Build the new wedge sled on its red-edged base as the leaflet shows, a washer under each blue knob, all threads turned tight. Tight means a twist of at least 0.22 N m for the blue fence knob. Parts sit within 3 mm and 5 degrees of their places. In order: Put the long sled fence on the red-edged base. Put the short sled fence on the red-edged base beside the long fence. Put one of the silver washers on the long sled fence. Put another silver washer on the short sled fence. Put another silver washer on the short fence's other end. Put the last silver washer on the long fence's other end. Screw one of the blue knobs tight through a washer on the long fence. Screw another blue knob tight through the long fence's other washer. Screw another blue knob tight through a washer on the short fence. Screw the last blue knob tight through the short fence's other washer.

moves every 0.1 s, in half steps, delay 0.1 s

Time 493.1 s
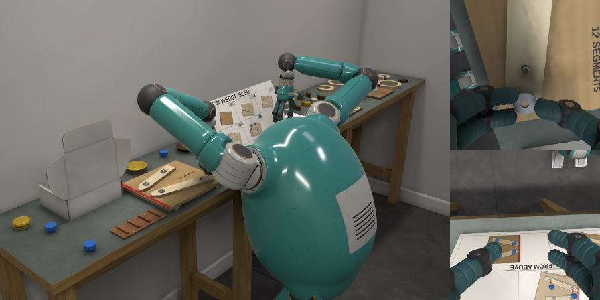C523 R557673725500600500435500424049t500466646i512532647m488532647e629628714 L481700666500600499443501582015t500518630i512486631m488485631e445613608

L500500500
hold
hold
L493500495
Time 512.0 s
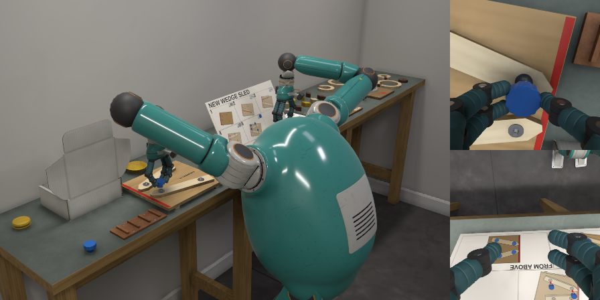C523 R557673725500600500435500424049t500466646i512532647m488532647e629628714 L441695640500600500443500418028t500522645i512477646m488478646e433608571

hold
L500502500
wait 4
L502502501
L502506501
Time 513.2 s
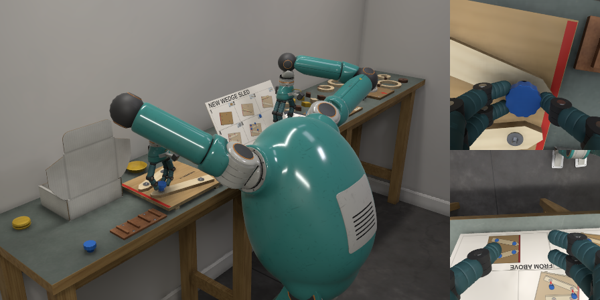C523 R557673725500600500435500424049t500466646i512532647m488532647e629628714 L442697639500600500444500417028t500523645i512478646m488478646e433609572

hold
hold
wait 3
L500500500500502500500t500486495m500510497
L500500500500530500500
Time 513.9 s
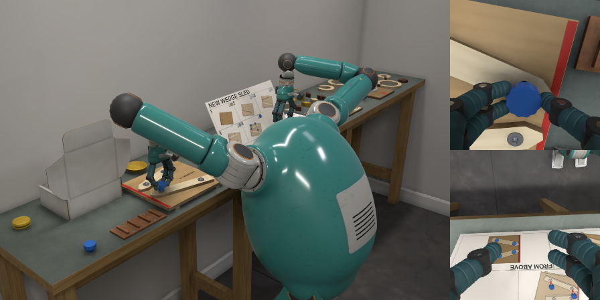C523 R557673725500600500435500424049t500466646i512532647m488532647e629628714 L442697639500600500443500418028t500523645i512478646m488478646e433609572

L500502500500566500500
L500502500500586500500
L501502498500590500500
L501502498500590500500
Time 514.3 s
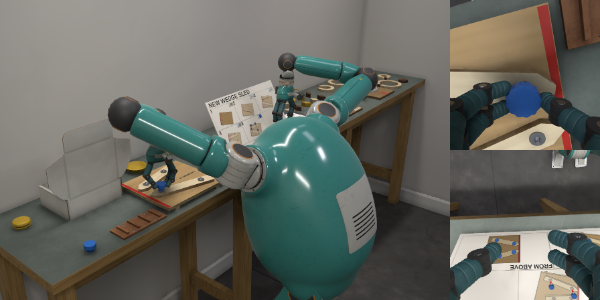C523 R557673725500600500435500424049t500466646i512532647m488532647e629628714 L442697639500600500411500454027t500523645i512478646m488478646e431611571

L499504497500590500500
L499504497500590500500
L499502497500590500500
L499502497498590499500
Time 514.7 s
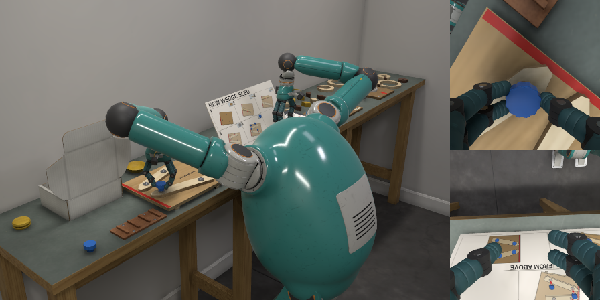C523 R557673726500600500435500424049t500466646i512532647m488532647e629628714 L442697640500600501402500519027t500522645i512478646m488478646e430615570

L499502497500590500500
L499504497500590500500
L499504497500592500500
L497504497500590500500
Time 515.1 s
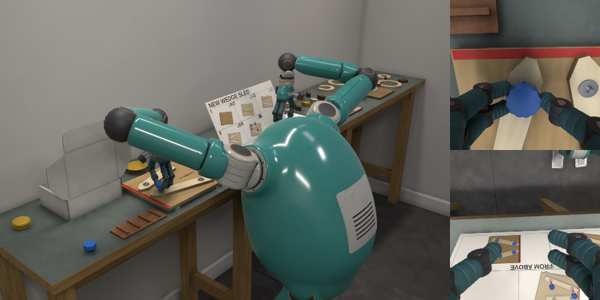C523 R557673726500600500435500424049t500466646i512532647m488532647e629628714 L442697640500600500435500576027t500522645i512478646m488478646e428618569

L497504497500590500500
L496504499500590500500
L498502499500592500500
L498504499500592500500
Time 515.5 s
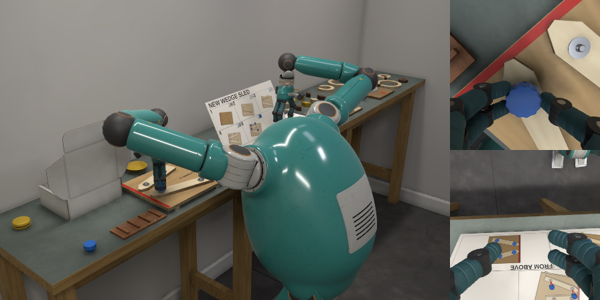C523 R557673725500600500435500424049t500466646i512532647m488532647e629628714 L442697640500600500497500600027t500523645i512478646m488478646e427621569

L496504499500590500500
L496502501500590500500
L497502501500592500500
L497504501500592500500
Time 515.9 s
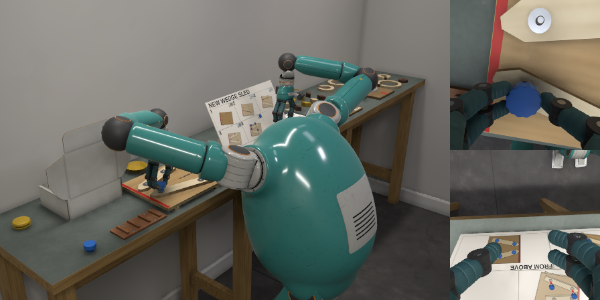C523 R557673725500600500435500424049t500466646i512532647m488532647e629628714 L442697640500600500560500580027t500523645i512478646m488478646e426624568

L497502501500590500500
L497502501501590498500
L499504502501590498500
L499502504502590501500
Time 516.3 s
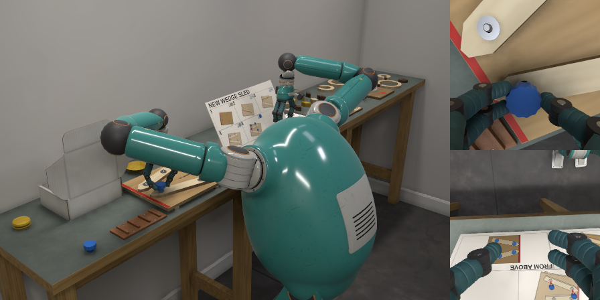C523 R557673725500600500435500424049t500466646i512532647m488532647e629628714 L442697639500600500597500525027t500523645i512478646m488478646e425627568

L499502504502592501500
L499502504501590498500
L501502503501590498500
L501504503500592500500
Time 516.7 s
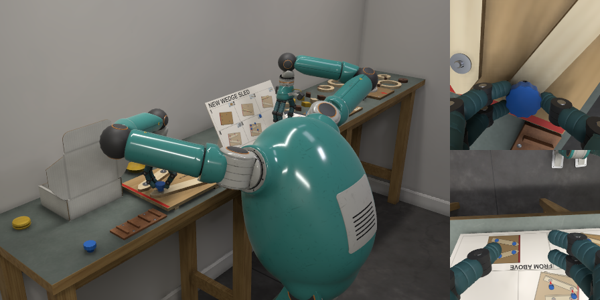C523 R557673725500600500435500424049t500466646i512532647m488532647e629628714 L442697639500600500591500459027t500523645i512478646m488478646e425629568

L501502503500592500500
L501502503501592498500
L503502503501590498500
L503502503500590500500
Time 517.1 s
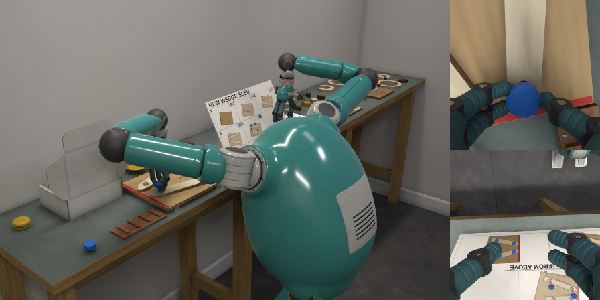C523 R557673725500600500435500424049t500466646i512532647m488532647e629628714 L442697639500600500545500411027t500523645i512478646m488478646e424632567

L503502503500580500500
L503502503501546498500
L503502503501516498500
Lt500485495m500511497
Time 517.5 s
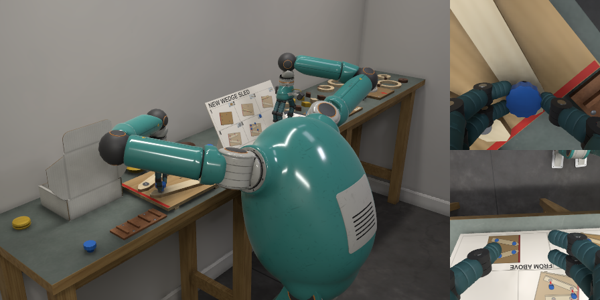C523 R557673725500600500435500424049t500466646i512532647m488532647e629628714 L442697639500600500502500400027t500523645i512478646m488478646e424634567

hold
L504502501t500490497i500506499m500507498
L502500501t500498500i500501500m500502500
L501498498498498499500t500501500i500499500m500499500
L501498498t500502500i500498500m500498500
L501500498500484500500t500503500i500497500m500497500
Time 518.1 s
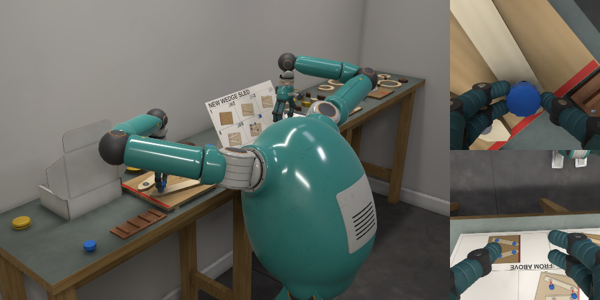C523 R557673726500600500435500424049t500466646i512532647m488532647e629628714 L442697639500600500502500400031t500524646i512476646m488476647e424634567

L502500501500442500500e502488501
L502500501499404502500
L500498500499386502500
L500498500500382500500
